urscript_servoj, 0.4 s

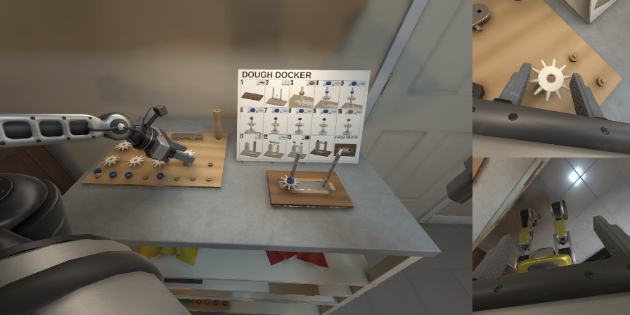R joints 107 35 -65 113 -61 115 -93, 319 -121 288, 0 0 -100, 0 -100 0, 110. L joints 73 109 -94 117 -75 27 -26, 382 436 58, 66 -25 -71, -36 -93 0, 55. Torso joints 412. Base. Head 35 40. Camera 109 49 415, 63 44 -64, 57 -82 0
servoj([1.8722, 0.6112, -1.1400, 1.9709, -1.0663, 1.9990, -1.6145]) # right
rq_move(0) # right
servoj([1.2756, 1.9025, -1.6395, 2.0461, -1.3095, 0.4654, -0.4563]) # left
rq_move(128) # left
set_torso([0.412])
set_base([0.000, 0.000, 0.0000])
set_head([0.6123, 0.6967])

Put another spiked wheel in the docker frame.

servoj([1.8754, 0.6100, -1.1385, 1.9670, -1.0635, 2.0016, -1.6150]) # right
servoj([1.2856, 1.7800, -1.4450, 2.2168, -1.6874, 0.6310, 0.0969]) # left
rq_move(142) # left
set_torso([0.410])
set_base([0.000, 0.000, -0.0001])
